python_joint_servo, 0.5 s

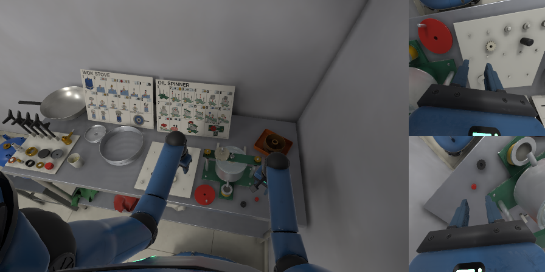R joints -6 5 92 0 -97 37, 464 -174 119, -1 0 -100, 51 86 0, 39. L joints -4 10 85 0 -95 -15, 497 188 114, 0 0 -100, 32 95 0, 37. Torso joints 835. Base. Camera 102 13 951, 58 10 -81, 17 -98 0
right.servo_j([-0.107, 0.086, 1.606, 0.003, -1.700, 0.646])
right.gripper.move(0.039)
left.servo_j([-0.064, 0.174, 1.480, 0.003, -1.659, -0.262])
left.gripper.move(0.037)
torso.move(0.835)
base.move(0.000, 0.000, 0.000)

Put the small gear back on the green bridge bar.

right.servo_j([-0.100, 0.075, 1.363, -0.001, -1.437, 0.587])
left.servo_j([0.036, 0.129, 1.326, 0.000, -1.456, -0.031])
